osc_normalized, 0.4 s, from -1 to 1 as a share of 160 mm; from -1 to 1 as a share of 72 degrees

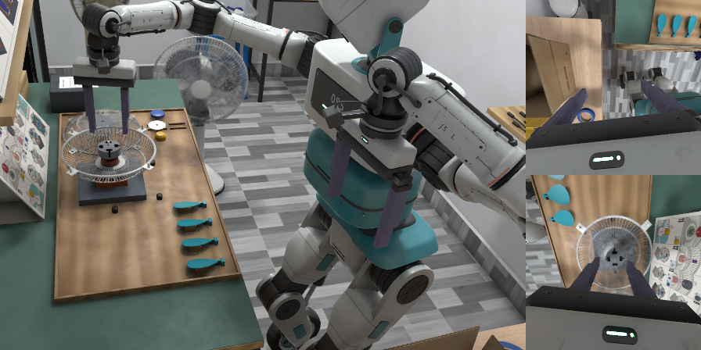R 559 -315 183, 0 0 -100, 93 -38 0, 64. L 281 279 307, 0 0 -100, 0 -100 0, 128. Base. Camera 788 803 865, -42 -70 -58, -89 45 10

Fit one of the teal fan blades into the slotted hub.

[-0.214, 0.177, 0.006, 0.001, -0.004, 0.509, 0.62, 0.000, 0.000, 0.000, 0.000, 0.000, 0.000, -1.00, 0.000, 0.000, 0.000]
